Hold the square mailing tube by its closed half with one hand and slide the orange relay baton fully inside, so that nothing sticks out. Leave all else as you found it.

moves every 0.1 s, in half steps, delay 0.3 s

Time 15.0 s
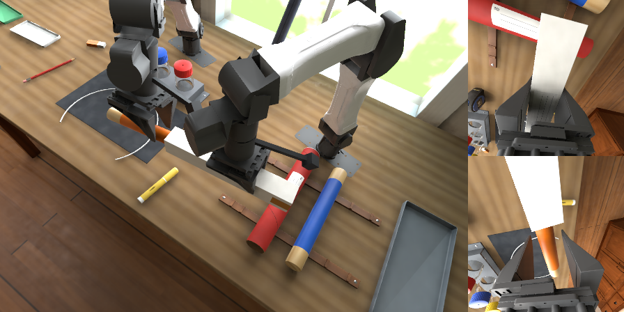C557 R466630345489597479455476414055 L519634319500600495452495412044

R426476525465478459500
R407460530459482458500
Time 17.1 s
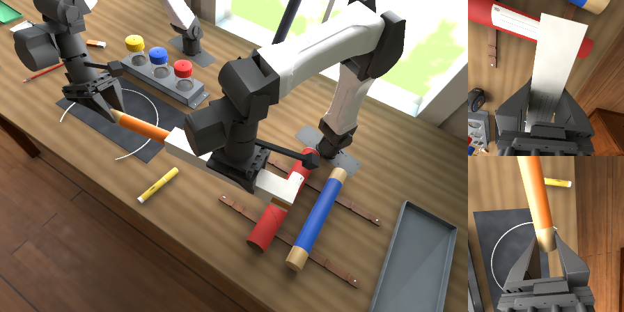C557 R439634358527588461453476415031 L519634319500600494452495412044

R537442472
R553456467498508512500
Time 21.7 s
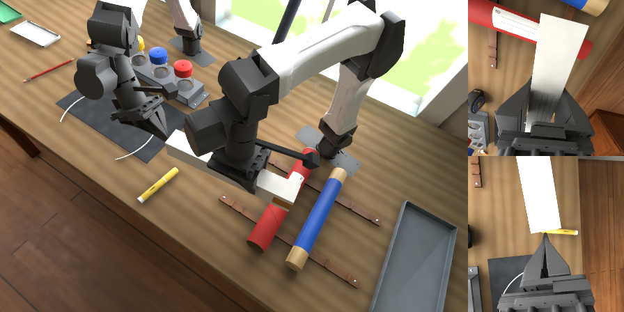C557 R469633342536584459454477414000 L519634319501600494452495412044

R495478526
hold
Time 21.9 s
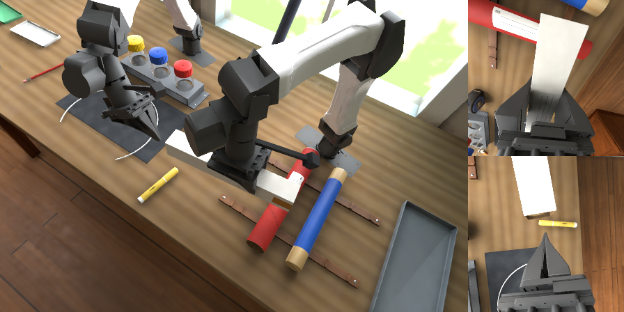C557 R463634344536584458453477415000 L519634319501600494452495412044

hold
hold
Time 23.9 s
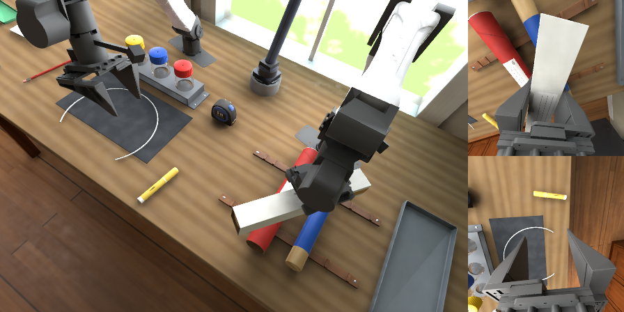C557 R448616352516593468457478412075 L562636314503600496534495406044

L580502482492444509500
L580504472490444508500
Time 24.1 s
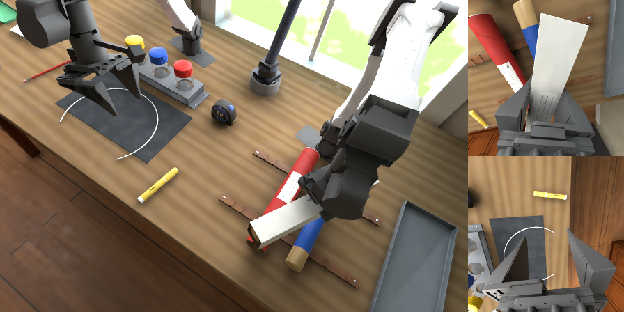C557 R448616353516593468457478412075 L568637314503600496546495411044

L576516471493446507500
L568534472495452505500
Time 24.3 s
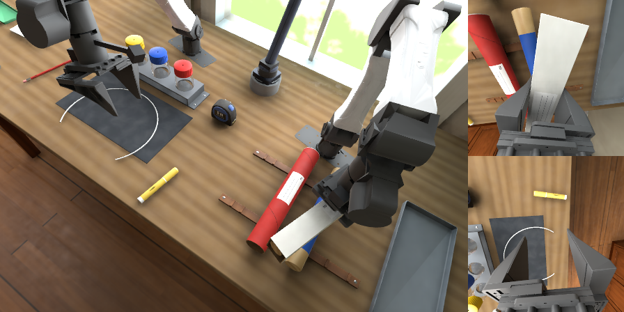C557 R448616353516593468457478412075 L575637313503600496558495419044

L555556477497464506500
L542572483497478504500
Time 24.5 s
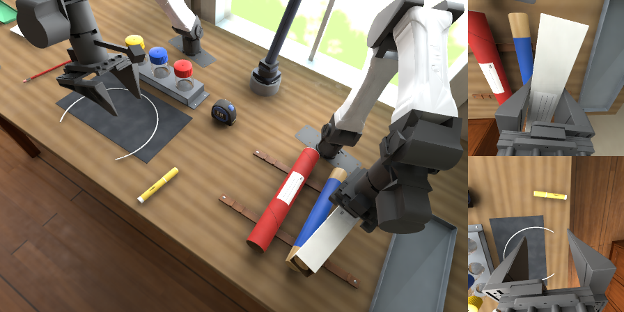C557 R448616353516593468457478412075 L582637312503600496569495428044

L523580494499488504500
L509578497501496504500
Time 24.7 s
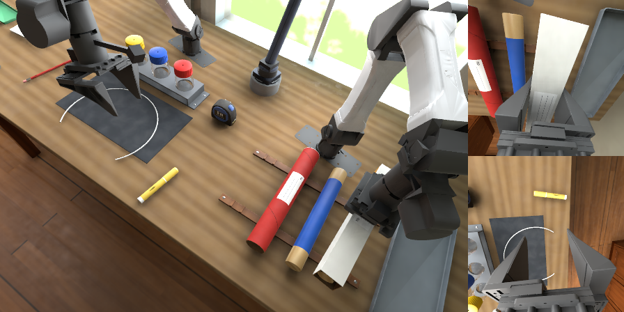C557 R448616353516593468457478412075 L588639311504600496578495437044

L501564494499500504500
L497548491497500504500
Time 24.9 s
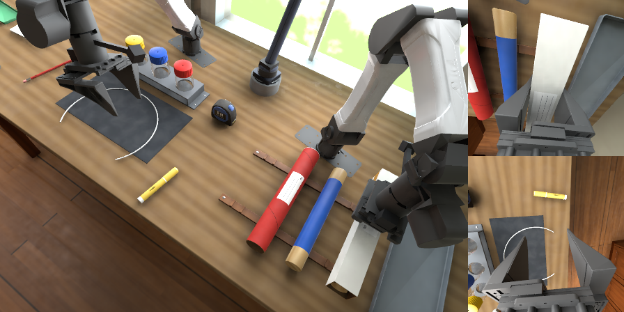C557 R448616353516593468457478412075 L591642311504600497581495441044

L497532491
hold
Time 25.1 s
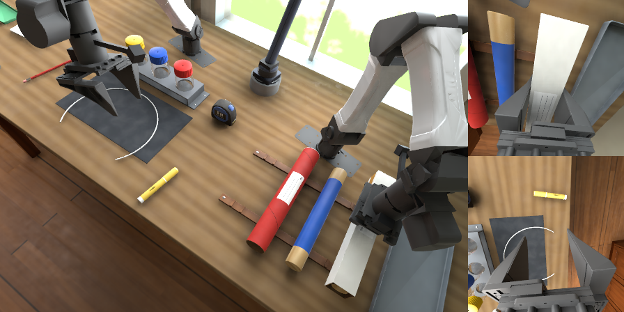C557 R448616353516593468457478412075 L593649313504600500582497443044

hold
hold
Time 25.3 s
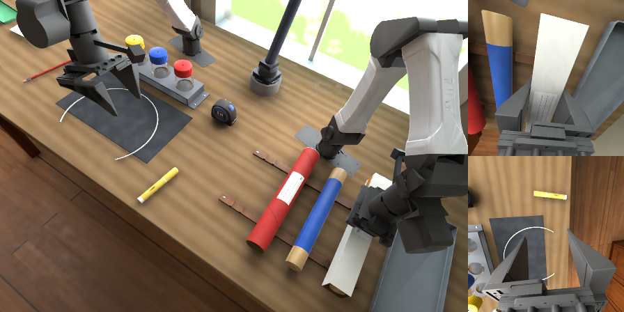C557 R448616353516593468457478412075 L593652313504600500582497443044

L492522486495500503500
L487534483493500503500
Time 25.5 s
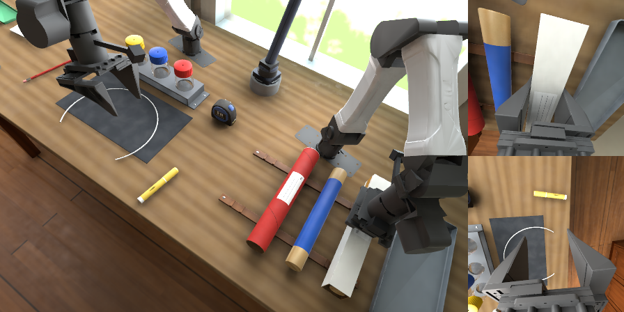C557 R448616353516593468457478412075 L593652313504600500582496443044

L486542485
L488546490496498501500
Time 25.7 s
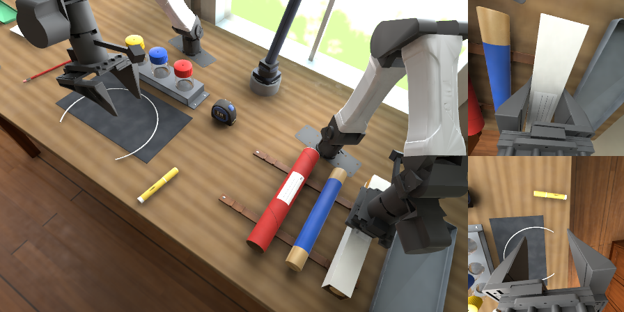C557 R448616353516593468457478412075 L593652313504600499582496443044

L490542490498498502500
L492536490
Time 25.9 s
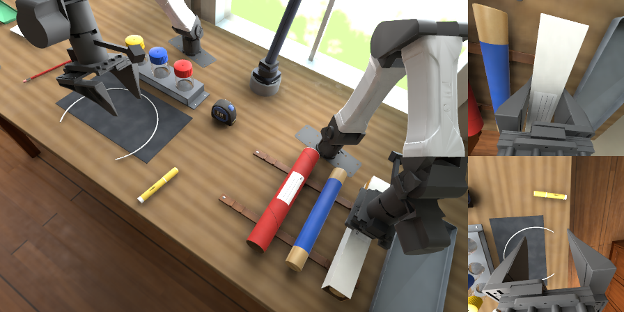C557 R448616353516593468457478412075 L592654312504600498582496443044

L493530493
L493524495
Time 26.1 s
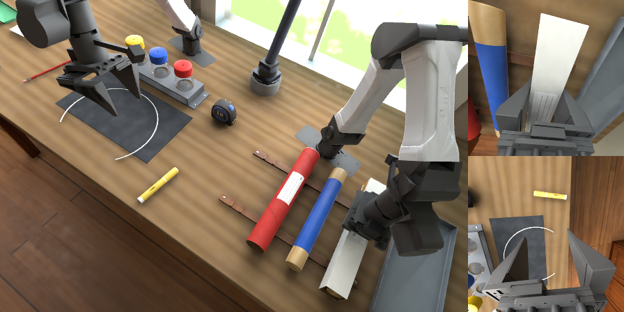C557 R448616353516593468457478412075 L592657312504600499582496443044

hold
hold
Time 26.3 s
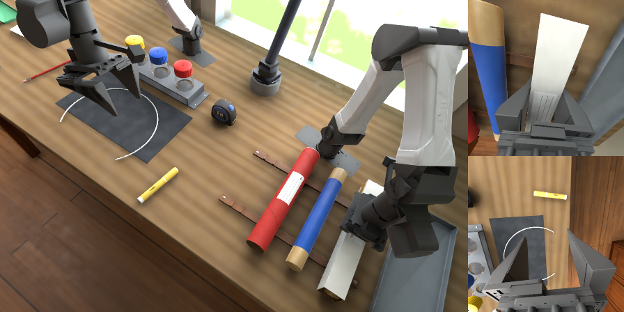C557 R448616353516593468457478412075 L592658312504600499582496443044

L493524495498498502528
hold
L492520497
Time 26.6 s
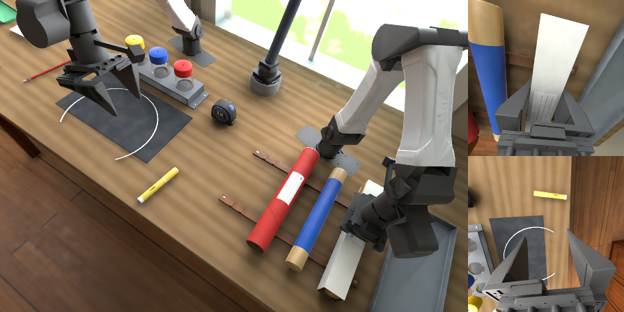C557 R448616353516593468457478412075 L592659312504600499582496443044

hold
L493490505502500502500
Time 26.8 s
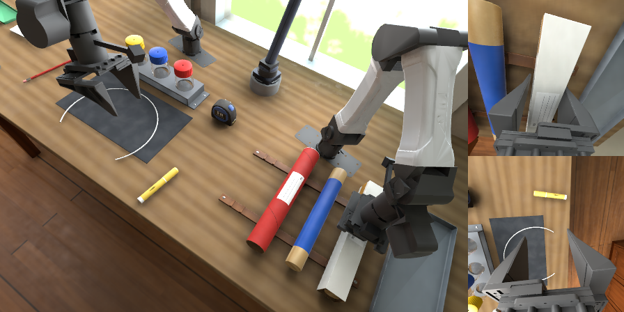C557 R448616353516593468457478412075 L592659312504600498582496443065

L493448519508500503500
L492406523
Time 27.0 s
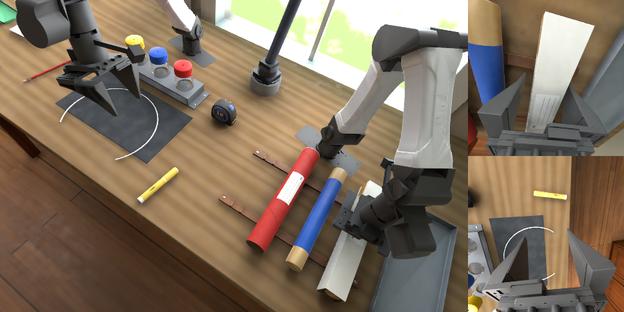C557 R448616353516593468457478412075 L592660312504600498582495443072

L491364517504500503500
L493348507496500501500
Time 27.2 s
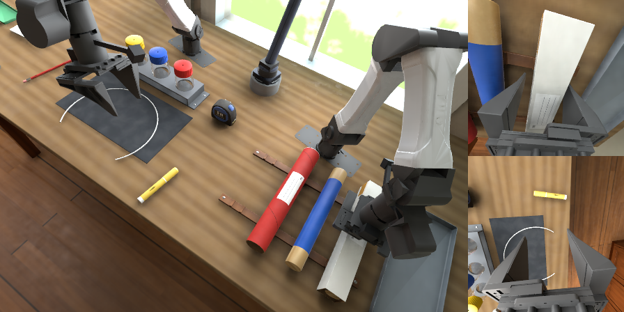C557 R448616353516593468457478412075 L592660312504600498582495443072

L493362505494500501500
L495398515500500502500
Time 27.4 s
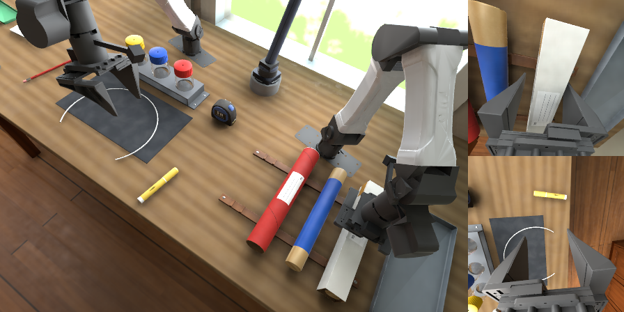C557 R448616353516593468457478412075 L591655313504600501582497443072

L494440523
hold
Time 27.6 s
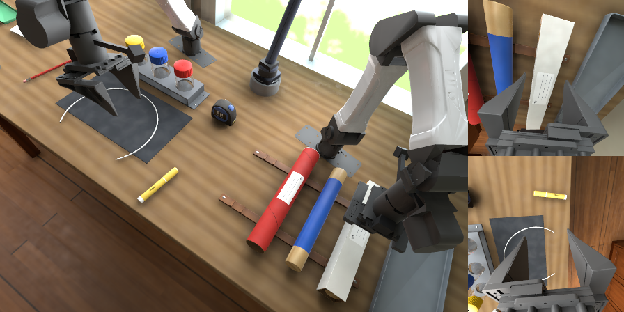C557 R448616353516593468457478412075 L591644310504600495582493443072

hold
hold
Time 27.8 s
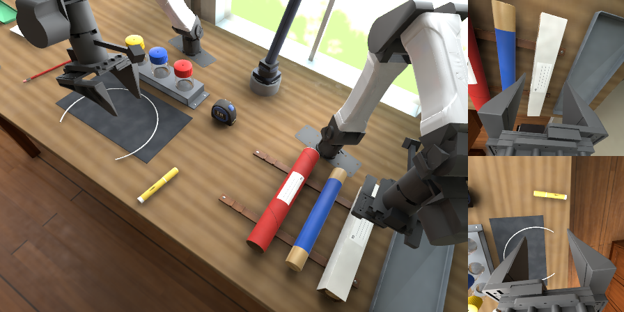C557 R448616353516593468457478412075 L591637309504600493582492444072

hold
hold
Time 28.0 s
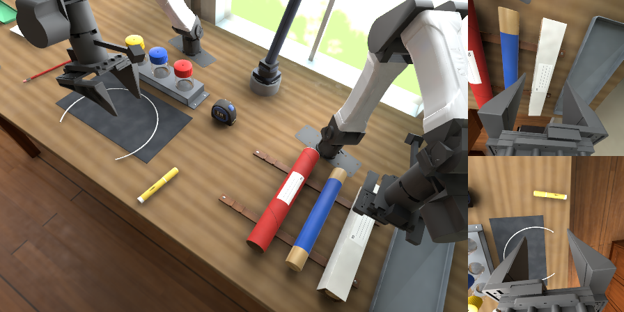C557 R448616353516593468457478412075 L591635311504600495582494443072

hold
hold
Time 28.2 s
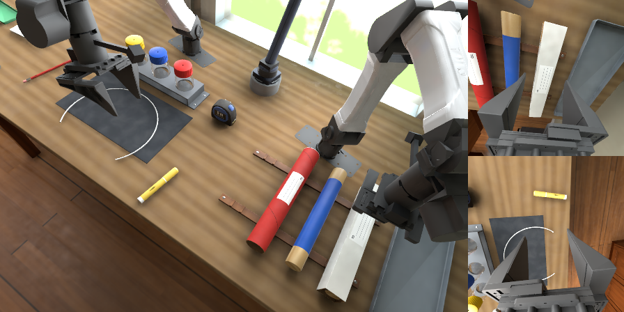C557 R448616353516593468457478412075 L591635312504600497582495443072

L496486501
hold
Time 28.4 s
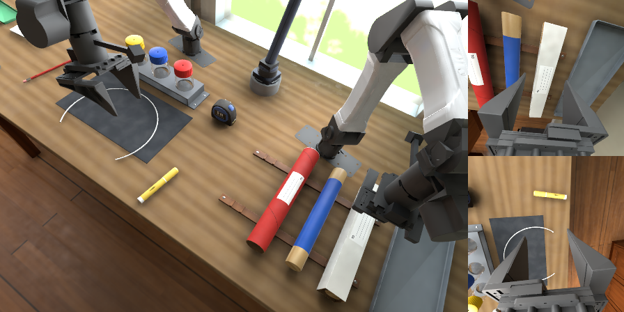C557 R448616353516593468457478412075 L591635312504600497582495443072

hold
hold
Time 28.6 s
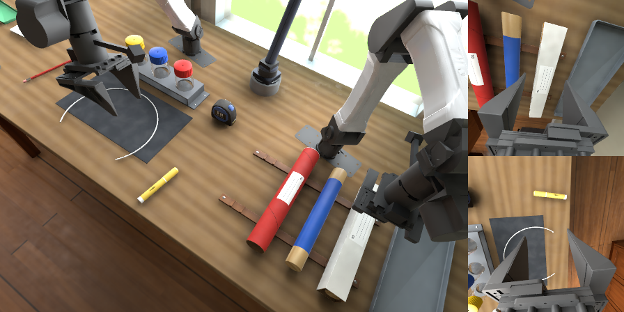C557 R448616353516593468457478412075 L591635312504600497582495443072

hold
hold
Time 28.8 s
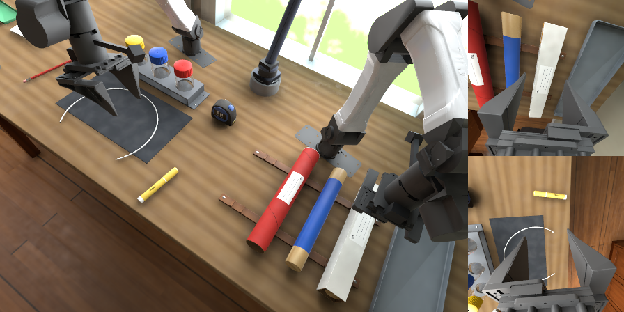C557 R448616353516593468457478412075 L591635312504600497582495443072

hold
hold
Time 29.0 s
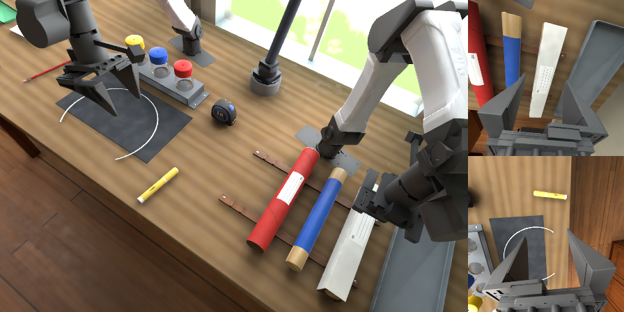C557 R448616353516593468457478412075 L591635312504600497582495443072

done
